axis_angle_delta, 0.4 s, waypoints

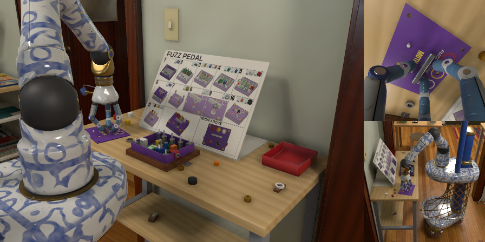R 422 284 24, 1 0 -100, 96 -27 1, 32, tips 0 -24 147, 21 12 146, -20 12 147. Base. Camera -272 -591 432, 74 58 -34, 62 -78 0

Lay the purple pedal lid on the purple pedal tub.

position: 0.0 0.0 -0.4; rotation: 0.62 -0.66 -0.41 0.1; gripper: 2.9; thumb: 0.0 0.3 0.0; index: -0.2 -0.1 0.0; middle: 0.2 -0.2 0.0
base: 0.0 0.0 0.0
